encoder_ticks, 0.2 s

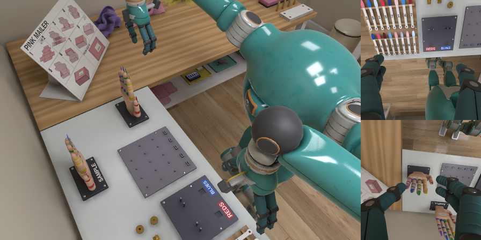R joints 134 94 -79 106 -63 108 119, 427 -326 311, -1 -1 -100, -27 96 -1, 55, tips 0 -36 146, 12 35 147, -12 35 147. L joints 127 87 -67 112 -61 107 -30, 411 255 302, 0 0 -100, 0 -100 0, 126, tips 0 75 145, 12 -74 147, -12 -74 147. Torso joints 400. Base. Camera 641 397 851, -28 -55 -79, -90 44 1
3577,3114,1147,3250,1327,3280,3406,55,0,-36,146,12,35,147,-12,35,147,3491,3033,1285,3327,1353,3263,1709,126,0,75,145,12,-74,147,-12,-74,147,400,0,0,2048

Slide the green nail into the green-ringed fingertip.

done
